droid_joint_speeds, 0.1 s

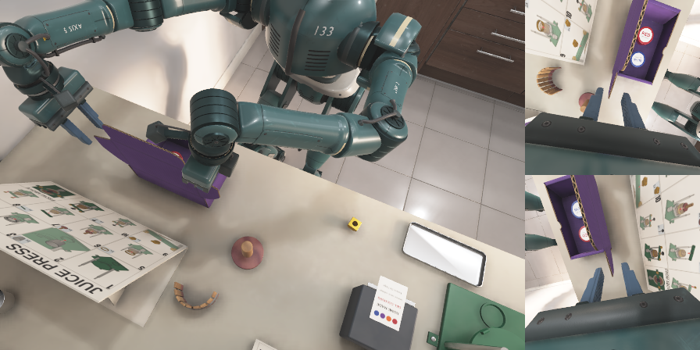R joints 106 15 -74 27 -90 112 -83, 612 -216 1071, -3 19 -98, 99 16 0, 33. L joints 105 13 -74 58 -82 103 -29, 558 53 1074, 6 -19 -98, -98 -22 -1, 33. Torso joints 299. Base. Camera 714 274 1604, -37 -23 -90, -56 83 2

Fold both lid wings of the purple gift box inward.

[0.00, -0.01, 0.00, -0.03, 0.00, 0.00, -0.02, 0.70, 0.00, -0.01, 0.00, -0.02, -0.01, 0.00, -0.01, 0.70, 0.000, 0.000, 0.000, 0.00]
